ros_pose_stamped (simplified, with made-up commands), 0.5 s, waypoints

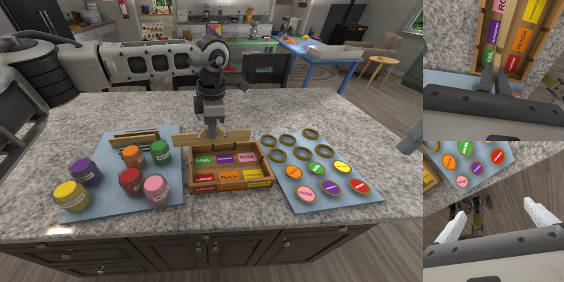R 357 -330 248, 0 0 -100, 0 -100 0, 110. L 484 69 130, 1 0 -100, -96 -27 -1, 8. Base. Head 9 42. Camera 123 13 427, 74 12 -67, 15 -99 0
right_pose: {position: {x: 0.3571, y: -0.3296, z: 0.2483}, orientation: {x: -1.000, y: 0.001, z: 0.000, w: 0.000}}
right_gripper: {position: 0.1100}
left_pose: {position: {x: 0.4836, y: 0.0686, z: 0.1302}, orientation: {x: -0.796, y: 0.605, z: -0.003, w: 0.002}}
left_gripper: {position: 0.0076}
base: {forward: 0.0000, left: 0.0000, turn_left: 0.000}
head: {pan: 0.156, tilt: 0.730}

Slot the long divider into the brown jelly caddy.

right_pose: {position: {x: 0.3568, y: -0.3296, z: 0.2481}, orientation: {x: -1.000, y: 0.000, z: 0.000, w: 0.000}}
left_pose: {position: {x: 0.4660, y: 0.0149, z: 0.0984}, orientation: {x: -0.791, y: 0.611, z: 0.001, w: 0.000}}
left_gripper: {position: 0.0004}
base: {forward: -0.0003, left: 0.0000, turn_left: 0.000}
head: {pan: 0.158, tilt: 0.730}
